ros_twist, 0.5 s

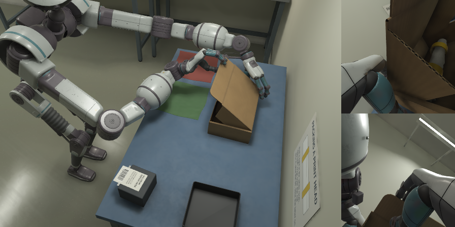R 905 131 1084, 99 -1 -13, 13 1 99, 33, tips 19 19 152, 30 73 154, 5 73 154. L 1088 174 915, 26 -17 -95, -66 69 -30, 105, tips 21 5 154, 30 -121 155, 6 -121 154. Base. Camera 998 -1006 1939, -20 65 -74, 96 29 0

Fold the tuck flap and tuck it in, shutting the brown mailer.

right_twist: {linear: {x: 0.000, y: 0.000, z: 0.001}, angular: {x: 0.00, y: 0.00, z: 0.00}}
right_gripper: {position: 0.022}
right_thumb: {thumb_x: 0.000, thumb_y: 0.000, thumb_z: 0.000}
right_index: {index_x: 0.000, index_y: -0.024, index_z: -0.011}
right_middle: {middle_x: 0.002, middle_y: -0.022, middle_z: -0.012}
left_twist: {linear: {x: 0.000, y: 0.000, z: 0.000}, angular: {x: 0.00, y: 0.00, z: 0.00}}
left_gripper: {position: 0.105}
left_thumb: {thumb_x: 0.000, thumb_y: 0.000, thumb_z: 0.000}
left_index: {index_x: 0.000, index_y: 0.000, index_z: 0.000}
left_middle: {middle_x: 0.000, middle_y: 0.000, middle_z: 0.000}
cmd_vel: {linear: {x: 0.000, y: 0.000}, angular: {z: 0.000}}
